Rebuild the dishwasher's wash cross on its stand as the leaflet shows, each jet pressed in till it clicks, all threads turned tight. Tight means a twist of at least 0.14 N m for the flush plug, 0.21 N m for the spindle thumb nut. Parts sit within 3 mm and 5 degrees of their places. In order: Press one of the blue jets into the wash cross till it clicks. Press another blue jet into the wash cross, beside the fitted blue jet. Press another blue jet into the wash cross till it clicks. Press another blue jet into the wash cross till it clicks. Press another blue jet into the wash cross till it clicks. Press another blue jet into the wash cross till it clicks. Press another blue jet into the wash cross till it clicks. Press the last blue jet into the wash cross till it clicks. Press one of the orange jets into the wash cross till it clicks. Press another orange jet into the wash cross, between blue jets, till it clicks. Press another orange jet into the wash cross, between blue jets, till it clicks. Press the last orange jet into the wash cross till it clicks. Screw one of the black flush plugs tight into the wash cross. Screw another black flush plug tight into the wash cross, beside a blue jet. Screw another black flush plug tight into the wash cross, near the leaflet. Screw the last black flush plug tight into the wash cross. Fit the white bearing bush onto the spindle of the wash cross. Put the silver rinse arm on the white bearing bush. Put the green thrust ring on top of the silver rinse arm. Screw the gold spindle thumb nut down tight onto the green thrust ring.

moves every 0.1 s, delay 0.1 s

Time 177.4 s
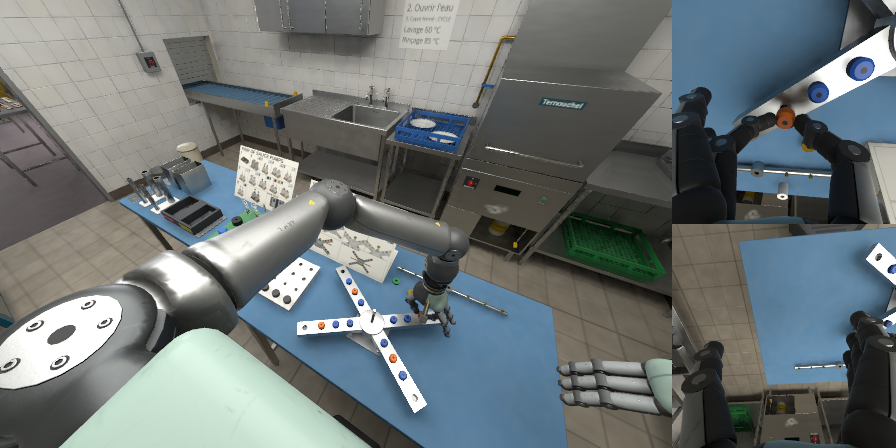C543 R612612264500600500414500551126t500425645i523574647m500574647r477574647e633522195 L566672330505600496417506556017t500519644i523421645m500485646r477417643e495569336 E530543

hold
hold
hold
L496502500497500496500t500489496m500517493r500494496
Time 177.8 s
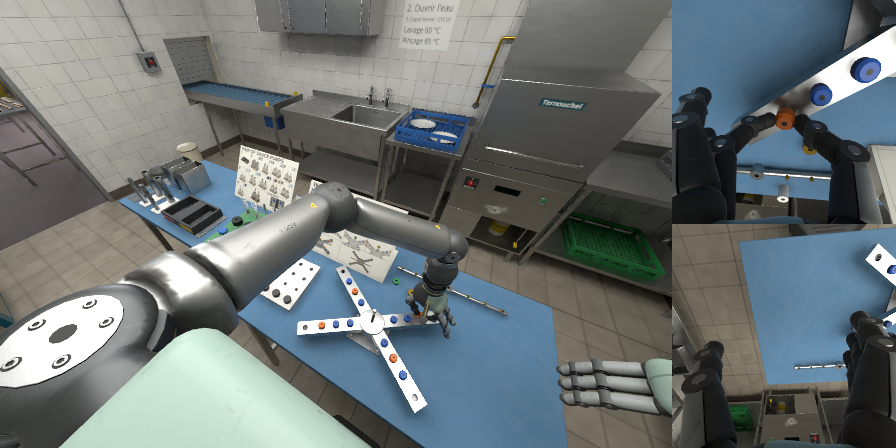C543 R612612264500600500414500551126t500425645i523574647m500574647r477574647e633522196 L567673330505600497417506556016t500519644i523421645m500485646r477417643e496569336 E530543

L495502500495500493500t500480492i500497499m500530485r500493495
L496504499496500494500t500473487i500498499m500539476
L497506499i500501500m500540475r500495497
L498508498i500501500
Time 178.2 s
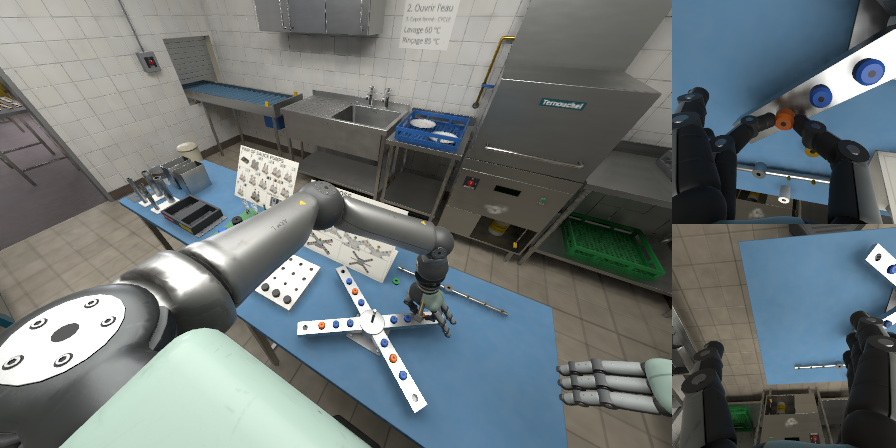C543 R612612264500600500414500551126t500425645i523574647m500574647r477574647e633522196 L566673330513599492418515556015t500517643i523419644m500485645r477415642e490571339 E530543

L498511498i500502501
L498513498
L498514498
L497514498
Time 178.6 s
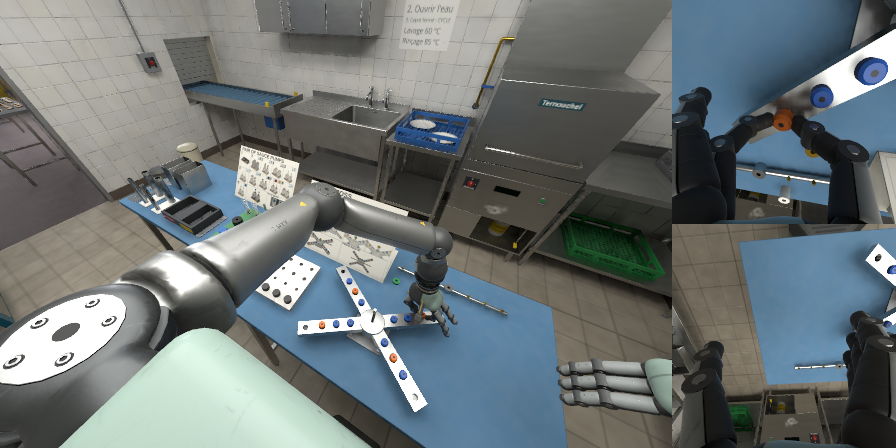C543 R613612264500600500414500551126t500425645i523574647m500574647r477574647e634522197 L567674331513599492418515555014t500514641i523421645m500482646r477411640e491572339 E530543

hold
hold
hold
L496505498t500483493i500501500m500542475r500501500
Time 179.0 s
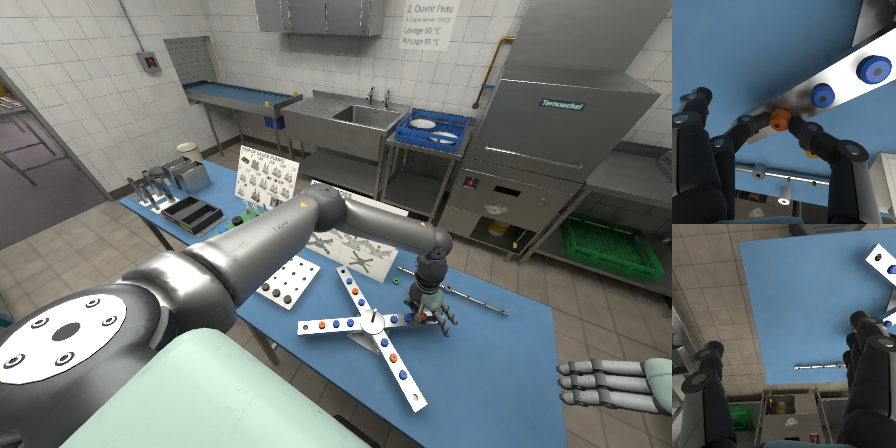C543 R613612264500600500414500551126t500425645i523574647m500574647r477574647e634522196 L567675331513599492418515555014t500512639i523422645m500480647r477411640e490572339 E530543

L497499500t500487496m500537481
L497498500t500489497m500533484
L497499500t500490497m500529487r500504502
L497498500t500490497m500525489r500506503
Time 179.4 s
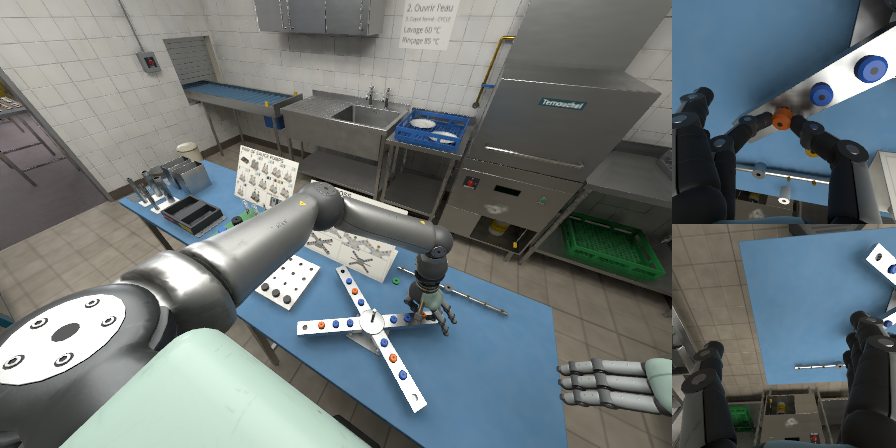C543 R612612264500600500414500551126t500425645i523574647m500574647r477574647e633522196 L566673331513599491418515556015t500515642i523423645m500482647r477413641e489571339 E530543

L498497500m500522491r500506503
L498496500t500490496m500520492r500505503
L499495499t500489496m500518493r500505502
L498494499m500517493
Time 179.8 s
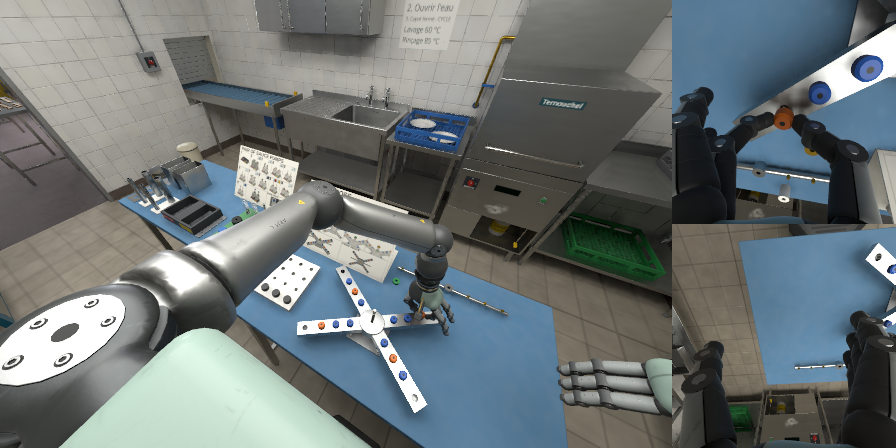C543 R612612264500600500414500551126t500425645i523574647m500574647r477574647e633522195 L566672331513599491418515556016t500517643i523423645m500483647r477419644e489571339 E530543

L498493499m500516494r500502501
L499492500r500501500
L499491500
Lm500515494
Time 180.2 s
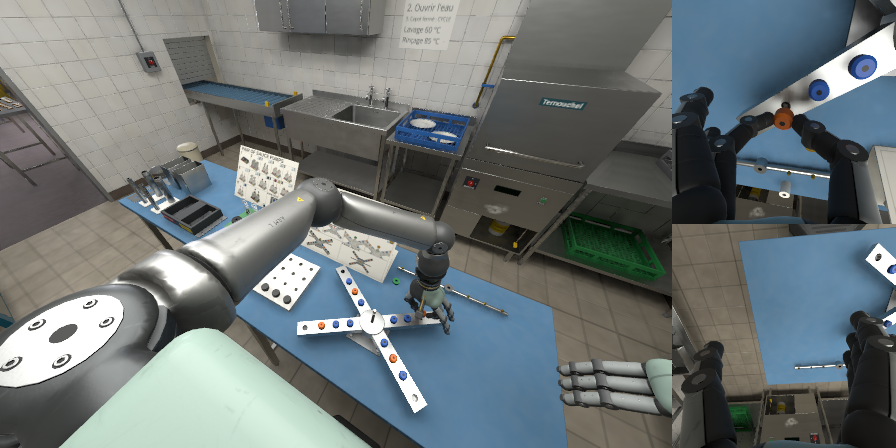C543 R612612264500600500414500551126t500425645i523574647m500574647r477574647e633522195 L566669331513599492418515556016t500517643i523423645m500483647r477423645e489569340 E530543

hold
L498499499m500515495
hold
hold
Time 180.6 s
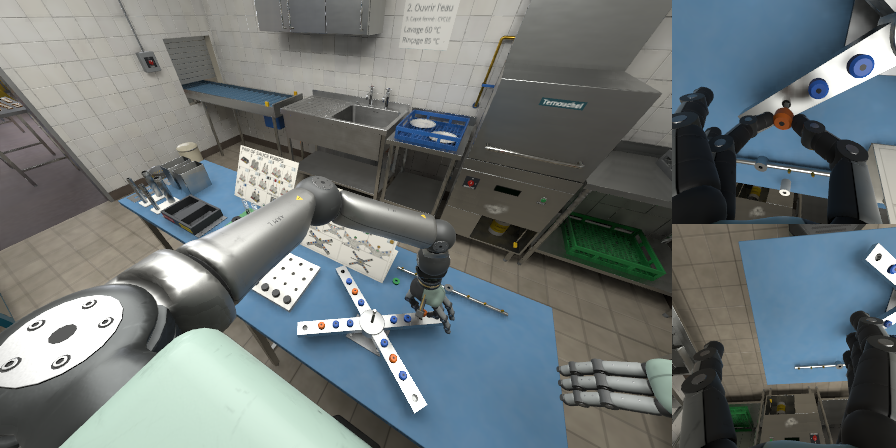C543 R612612264500600500414500551126t500425645i523574647m500574647r477574647e633522195 L566669331513599492418515555016t500516643i523423645m500482647r477423645e488568340 E530543

L499493499t500491496m500514495
L498485500e502490501
L496476501m500513495e500484503
L490473504500500501500m500513496
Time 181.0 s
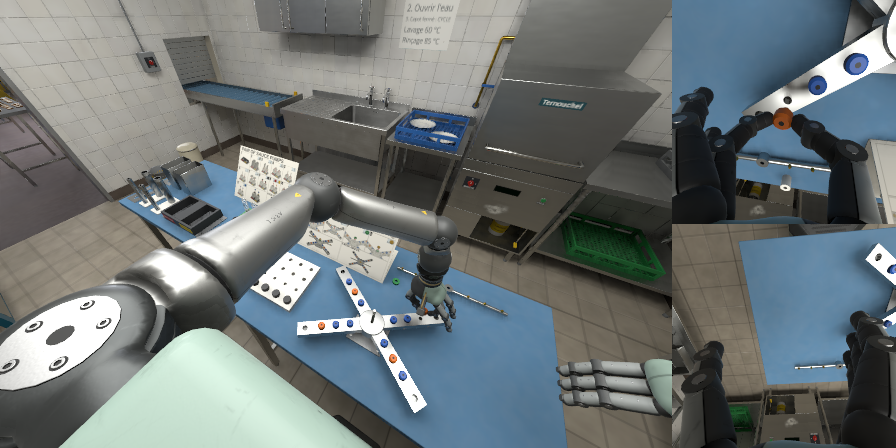C543 R612612264500600500414500551126t500425645i523574647m500574647r477574647e633523195 L566665331512599492418515556016t500516643i523423645m500482647r477423645e488567340 E530543

L473481513501500501500
L456493524501500501500
L447500529
L444501530500500501500e454495513
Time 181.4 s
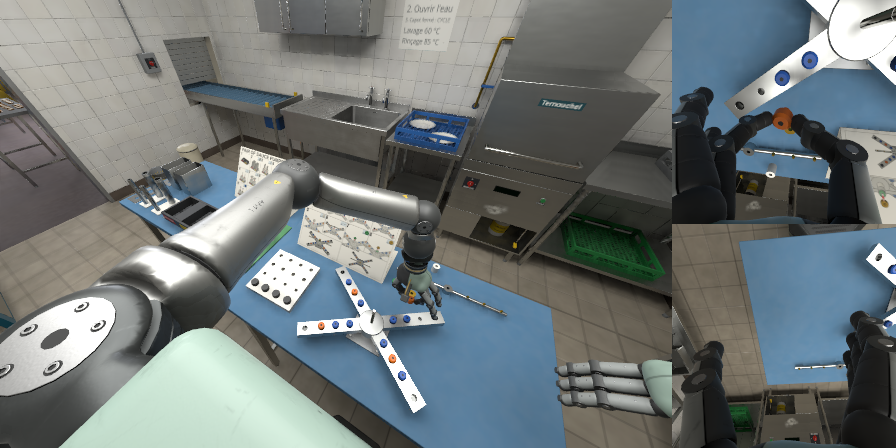C543 R612613264500600500414500551126t500425645i523574647m500574647r477574647e633523196 L552659338511599493418513556016t500516643i523423645m500481647r477423645e477562345 E530543

L444502528501500501500e456494510
L445503526t500492497m500513496e456496507
L445505523501500501500
L442508521
